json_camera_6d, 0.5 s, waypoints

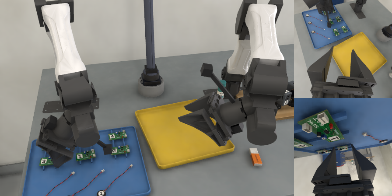R -248 169 791, -64 67 36, 15 58 -80, 48. L 101 37 724, -75 34 57, 38 -47 79, 54. Camera 619, 0 -81 -58
{"right": {"position": [-0.248, 0.169, 0.791], "rotation": [0.750, 0.463, 0.473, 0.150, 0.577, -0.803], "gripper": 0.048}, "left": {"position": [0.101, 0.037, 0.724], "rotation": [-0.539, -0.811, -0.226, 0.381, -0.475, 0.793], "gripper": 0.054}}

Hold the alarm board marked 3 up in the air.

{"right": {"position": [-0.248, 0.168, 0.792], "rotation": [0.750, 0.457, 0.479, 0.148, 0.589, -0.794], "gripper": 0.025}, "left": {"position": [0.101, 0.038, 0.725], "rotation": [-0.541, -0.813, -0.217, 0.387, -0.470, 0.794], "gripper": 0.054}}
